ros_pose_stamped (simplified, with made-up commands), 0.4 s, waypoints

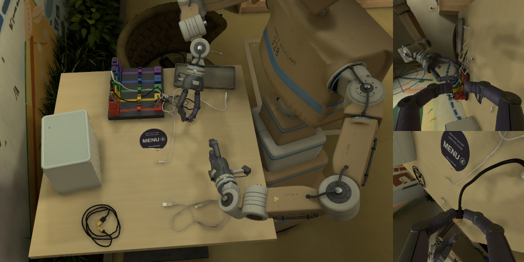R 449 8 114, 42 60 -68, -77 -16 -61, 8, tips 0 -11 144, 0 14 146. L 418 156 132, -9 -96 -26, 4 26 -97, 18, tips 0 18 130, 0 -17 130. Base. Camera 685 730 1124, -20 -53 -82, -94 34 1
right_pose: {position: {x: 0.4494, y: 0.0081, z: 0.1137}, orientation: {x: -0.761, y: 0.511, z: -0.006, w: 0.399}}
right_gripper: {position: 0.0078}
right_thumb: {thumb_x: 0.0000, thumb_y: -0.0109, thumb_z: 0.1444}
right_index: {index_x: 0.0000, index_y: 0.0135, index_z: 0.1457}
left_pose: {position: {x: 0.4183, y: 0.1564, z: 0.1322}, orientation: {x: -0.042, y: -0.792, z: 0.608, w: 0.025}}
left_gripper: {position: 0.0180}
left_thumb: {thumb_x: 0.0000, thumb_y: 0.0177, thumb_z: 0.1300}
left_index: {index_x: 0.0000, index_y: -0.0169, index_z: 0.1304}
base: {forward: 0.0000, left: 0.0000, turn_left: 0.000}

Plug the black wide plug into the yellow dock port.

right_pose: {position: {x: 0.4784, y: -0.0278, z: 0.1292}, orientation: {x: -0.797, y: 0.375, z: -0.225, w: 0.418}}
right_gripper: {position: 0.0000}
right_thumb: {thumb_x: 0.0000, thumb_y: 0.0231, thumb_z: 0.1214}
right_index: {index_x: 0.0000, index_y: -0.0375, index_z: 0.1027}
left_pose: {position: {x: 0.4181, y: 0.1559, z: 0.1321}, orientation: {x: -0.042, y: -0.793, z: 0.608, w: 0.025}}
left_gripper: {position: 0.0178}
left_thumb: {thumb_x: 0.0000, thumb_y: 0.0181, thumb_z: 0.1301}
left_index: {index_x: 0.0000, index_y: -0.0176, index_z: 0.1306}
base: {forward: 0.0000, left: -0.0001, turn_left: 0.000}
